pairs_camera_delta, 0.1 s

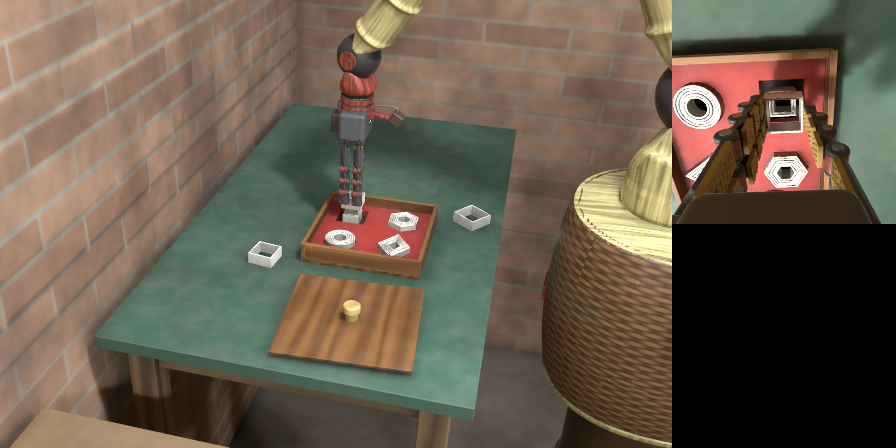R 36 -69 1576, -2 87 50, 25 -48 84, 39. Base. Camera 1601, 2 -87 -50

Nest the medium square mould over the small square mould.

position x=+0 y=+0 z=-1 rotation rx=+0.0 ry=+0.1 rz=+0.1 grip=-8 | base forward=+0 left=+0 turn_left=+0.0
